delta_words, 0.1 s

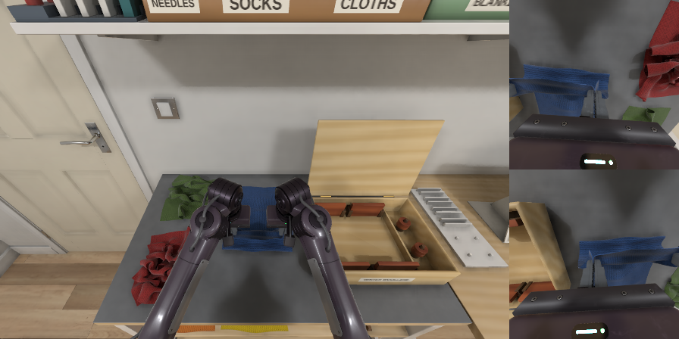R 89 586 360, 0 99 14, -100 0 1, 2. L -68 586 362, 0 99 14, -100 0 1, 2. Base. Head 0 42. Camera 1508, 0 67 74, 100 0 0

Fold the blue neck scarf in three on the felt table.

R down 10 near 1 tipaway 0 close 1 L down 10 tipaway 0 close 2 B500500500
